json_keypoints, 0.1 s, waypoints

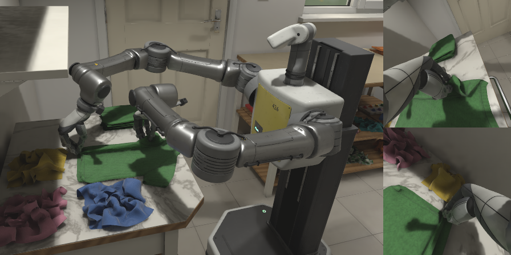R 776 -108 828, -15 0 -99, 99 -1 -15, 0, tips 19 52 131, 20 61 136, 6 55 133, -11 53 131. L 535 -118 836, 0 0 -100, -38 92 1, 0, tips 18 -45 132, 26 -61 135, 6 -61 135, -11 -56 131. Base. Camera 742 901 1457, -30 -82 -49, -95 31 5
{"right": {"points": [793.3, -107.9, 946.4, 766.0, -107.7, 829.1, 785.7, -107.8, 826.2], "thumb": [19.1, 52.4, 131.0], "index": [19.5, 60.9, 136.2], "middle": [5.6, 54.8, 132.7], "ring": [-11.1, 52.8, 131.4]}, "left": {"points": [535.1, -118.1, 955.6, 530.9, -108.3, 835.6, 538.6, -126.8, 835.5], "thumb": [17.9, -45.5, 132.3], "index": [25.9, -61.2, 135.3], "middle": [5.5, -61.1, 135.3], "ring": [-11.4, -55.8, 131.3]}, "base": [0.0, 0.0, 0.000]}

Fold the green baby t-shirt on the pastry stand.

{"right": {"points": [794.2, -111.3, 945.6, 766.2, -111.7, 828.5, 785.9, -111.9, 825.5], "thumb": [20.9, 71.9, 119.8], "index": [21.3, 39.1, 127.0], "middle": [5.7, 50.7, 130.5]}, "left": {"points": [534.2, -126.1, 953.4, 530.8, -116.9, 833.4, 538.3, -135.5, 833.4], "thumb": [20.9, -70.7, 120.1], "index": [22.1, -43.5, 127.4], "middle": [5.5, -51.8, 130.9], "ring": [-11.4, -55.4, 131.2]}, "base": [0.0, 0.1, 0.000]}
